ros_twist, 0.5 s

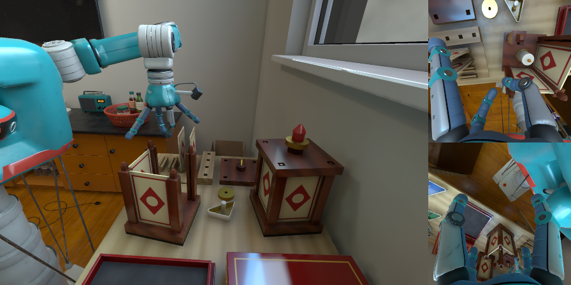R 245 -66 343, 0 0 -100, -9 100 0, 126, tips 0 -73 123, 72 0 123, 0 72 123, -72 0 123. L 400 250 217, 0 2 -100, 82 -58 -1, 16, tips 0 14 123, 96 0 109, 0 -15 123, -94 0 110. Base. Camera 685 -179 427, -30 85 -43, 94 34 2

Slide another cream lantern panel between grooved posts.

right_twist: {linear: {x: 0.000, y: 0.000, z: 0.000}, angular: {x: 0.00, y: 0.00, z: 0.00}}
right_gripper: {position: 0.126}
right_thumb: {thumb_x: 0.000, thumb_y: 0.000, thumb_z: 0.000}
right_index: {index_x: 0.000, index_y: 0.000, index_z: 0.000}
right_middle: {middle_x: 0.000, middle_y: 0.000, middle_z: 0.000}
right_ring: {ring_x: 0.000, ring_y: 0.000, ring_z: 0.000}
left_twist: {linear: {x: -0.031, y: 0.116, z: -0.005}, angular: {x: 0.01, y: -0.02, z: 0.70}}
left_gripper: {position: 0.016}
left_thumb: {thumb_x: 0.000, thumb_y: 0.000, thumb_z: 0.000}
left_index: {index_x: 0.000, index_y: 0.000, index_z: 0.000}
left_middle: {middle_x: 0.000, middle_y: 0.000, middle_z: 0.000}
left_ring: {ring_x: 0.000, ring_y: 0.000, ring_z: 0.000}
cmd_vel: {linear: {x: 0.000, y: 0.000}, angular: {z: 0.000}}
